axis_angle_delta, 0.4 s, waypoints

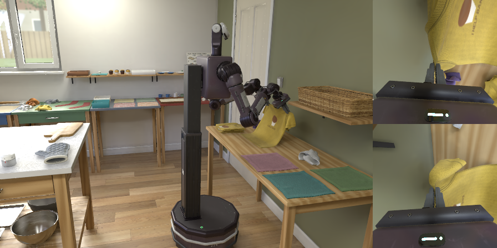R 550 -108 246, 61 0 -80, -80 0 -61, 3. L 548 166 246, 60 0 -80, -80 -1 -60, 3. Base. Camera -531 -1784 676, 20 94 -27, 98 -21 0

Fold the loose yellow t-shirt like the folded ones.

right position: 1.8 0.0 6.5; rotation: 0.02 -1.00 0.00 8.0; gripper: 0.0
left position: 1.9 0.1 6.5; rotation: 0.06 -1.00 0.00 8.1; gripper: 0.0
base: 0.0 0.0 0.0
